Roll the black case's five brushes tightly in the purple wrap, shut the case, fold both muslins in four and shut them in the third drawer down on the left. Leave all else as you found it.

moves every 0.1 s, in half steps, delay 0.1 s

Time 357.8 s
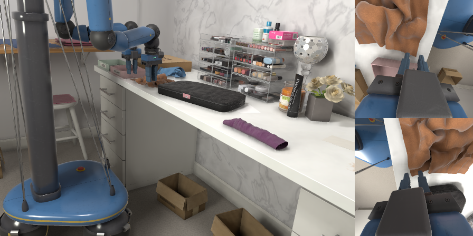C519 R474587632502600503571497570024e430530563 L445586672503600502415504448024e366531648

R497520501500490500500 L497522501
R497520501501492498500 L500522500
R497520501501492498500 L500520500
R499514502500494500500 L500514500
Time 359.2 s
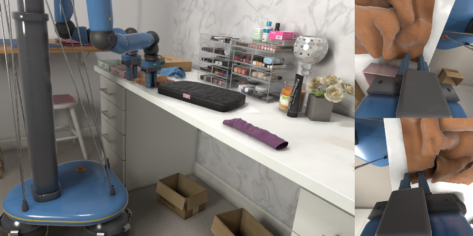C519 R473594633502600503565496576024e430530563 L444594672503600502415503448024e366531648

hold
L500502500
R500502500
hold
R500502500500500500495 L500502500500500500496
R502502501 L502502501
R502502504 L503502502500500500495
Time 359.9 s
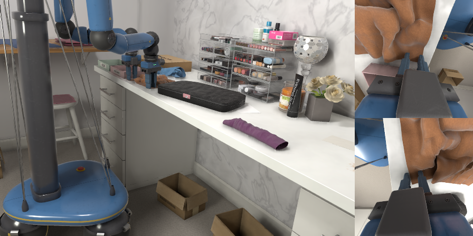C519 R473595633503600503565496576024e430530563 L445594672503600502415503448024e366531648

R504504505 L505502503
R504502505500500500495 L505502503501500498495
R504502505500500500495 L505502503
R504504505500500500495 L505502503500500500496
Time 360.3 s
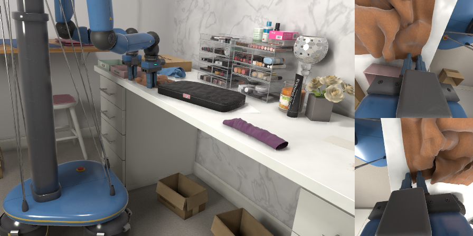C519 R474594634503600503565496576015e431530564 L445594672503600502415504448015e367531648

R503504502500500500495 L505502503
R503504502499500502497 L505502503500500500497
R503502502499500502497 L505502503
R503504502 L505502503500500500497
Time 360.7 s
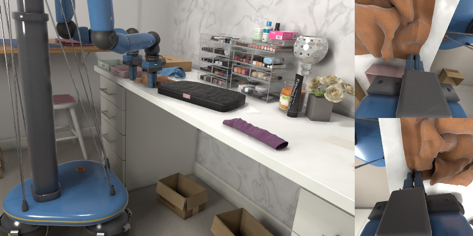C519 R475594634502600503565496576005e431530565 L446594673503600502415503448006e368531649

R503504502500500500497
L503502502
hold
R500502500 L502504501
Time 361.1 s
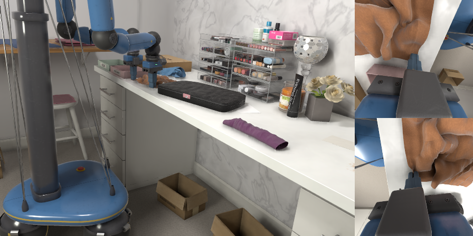C519 R475594635502600503565496576002e432530565 L447594673503600502415503448000e369531649

hold
R500504500500500500505
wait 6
L502496501
L502490501500500500528
L503492502
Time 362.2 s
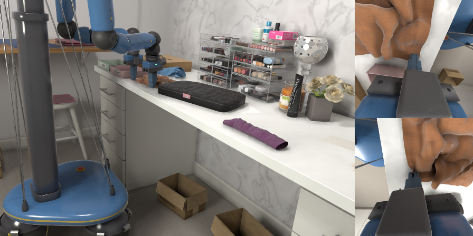C519 R475594635503600503565496576002e432530565 L447593673503600502415503448000e369531649

L505498503
L505500503
L505498503
L505498503
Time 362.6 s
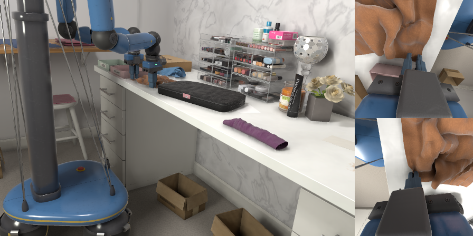C519 R475594635503600503565496576002e432530565 L448593674503600502415503448022e370531649

L505500503
hold
hold
hold
L499498502499500502500
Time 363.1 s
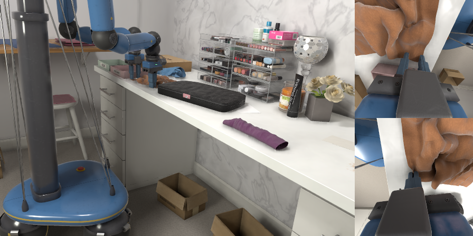C519 R475594635503600503565496576002e432530565 L448593674503600502415503448028e371531649

L497498501498500503500
L499502502
L499506502
L500506500
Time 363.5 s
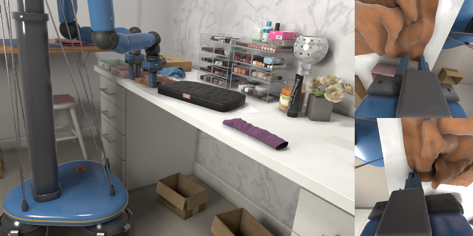C519 R475594635503600503565496576002e432530565 L448593675501600501415502448028e371531650

L500506500
hold
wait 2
L500502500
L500504500
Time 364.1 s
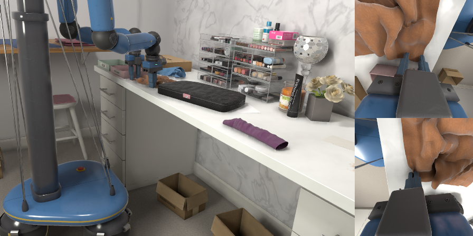C519 R475594635503600503565496576002e432530565 L448594675501600501415502448028e371531650

L500506500
L500506500
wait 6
L500506500500500500495
L502506501
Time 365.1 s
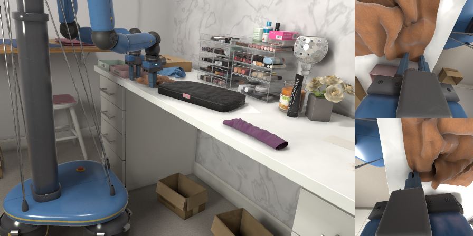C519 R475594635503600503565496576002e432530565 L448594675501600501415501448028e372531650

L503506502
L505506503
L505506503
L505506503500500500495
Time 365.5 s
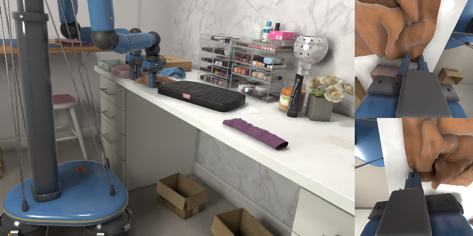C519 R475594635503600503565496576002e432530565 L449594675501600501415501448024e372531650

L505506503
L504506505500500500495
L504506505
L505506503501500498496
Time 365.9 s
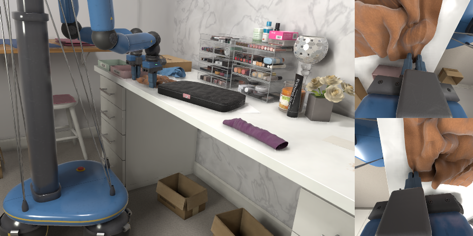C519 R475594635503600503565496576002e432530565 L450594675500600501415501448014e374531650

L505506503
L503506502500500500497
L503506502
L502506504500500500497
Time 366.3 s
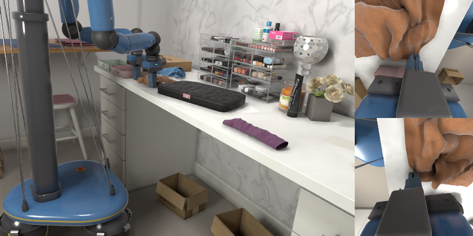C519 R475594635503600503565496576002e432530565 L450594676501600501415501448004e374531650

hold
hold
L500506500
hold
L500508500500500500505
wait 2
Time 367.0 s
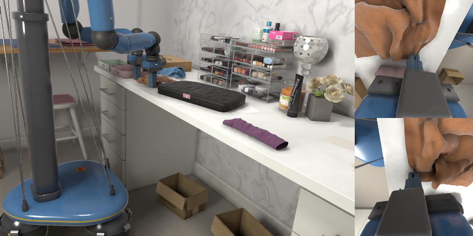C519 R475594635503600503565496576002e432530565 L451594676501600501415501448003e375531651

hold
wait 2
R505488503500506500500 L503492502
R510472503500514500500 L505476503501500498500
R510462503500516500500 L507466504502500497500
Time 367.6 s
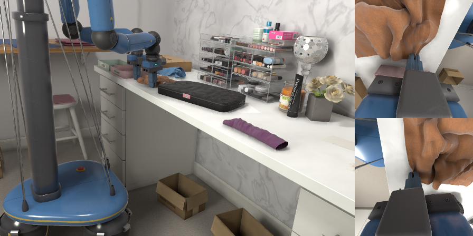C519 R475593635503600503566496575002e432530565 L451593676501600501415501448003e375531651

R510462503500514500500 L505464503502500497500
R510462503501514498500 L505464503502500497500
R510462503501514498500 L507462504502500497500
R515460507502512497500 L512460507503500495500
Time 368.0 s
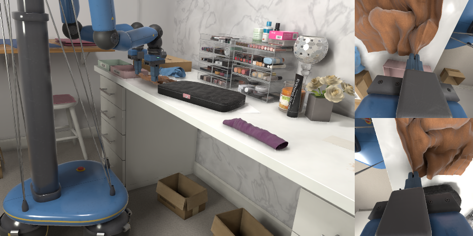C519 R478585636504600503575495566002e433530566 L452586677504600502415505448003e374531651

R520458510504510493500 L517458510504500493500
R521456508505508491500 L519456511505500491500
R521456508505506491500 L522456511505500491500
R521456508505506491500 L520456510505500491500
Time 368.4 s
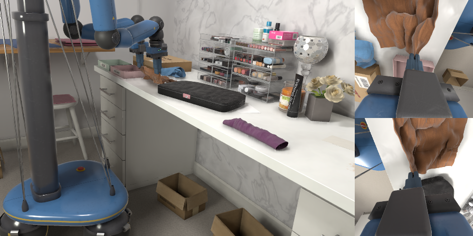C519 R481576637508599506579490560002e434530568 L456576679509599505415510448003e375531651

R521456508507508492500 L519456511505500491500
R520456510507508492500 L521456512505500491500
R520456510505508491500 L521456512505500491500
R520454510505508491500 L519456511505500491500
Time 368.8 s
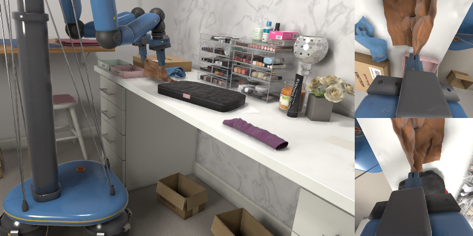C519 R486566639515598510582482555002e435529569 L460566682515598509416518449003e378530652

R521456508505506491500 L519454511505498491500
R519454507505504491500 L517454510505500491500
R518454509506502490500 L518454509506500490500
R518454509506500490500 L520452510507500488500
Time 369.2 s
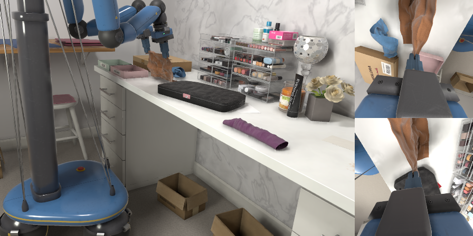C519 R491556641522597513583475550002e437529572 L464556684522597513417525450003e381530653

R517454510506500490500 L517454510506500490500
R517452510507500488500 L517454510506500490500
R518452509507500488500 L517452510507500488500
R518454509506500490500 L517452510507500488500
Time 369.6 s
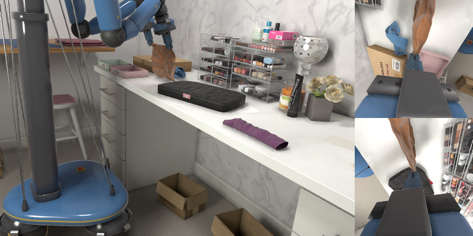C519 R495545643530594518580465548002e438528574 L468546686530594518420535451003e384530654

R518454509506500490500 L517454510506500490500
R518452509506500490500 L517454510506500490500
R516456508506500490500 L517456510506500490500
R510474503504500493500 L510474506504500493500
